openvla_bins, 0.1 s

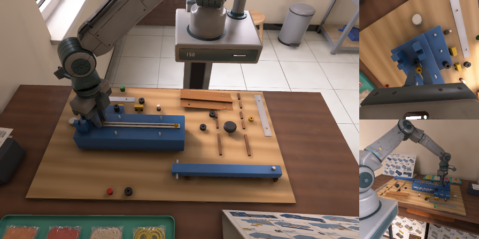R -236 2 700, -3 63 78, 37 -71 59, 16. Base. Camera 646, 3 -63 -77

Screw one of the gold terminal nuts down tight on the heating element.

128 128 128 128 138 140 18 128 128 128
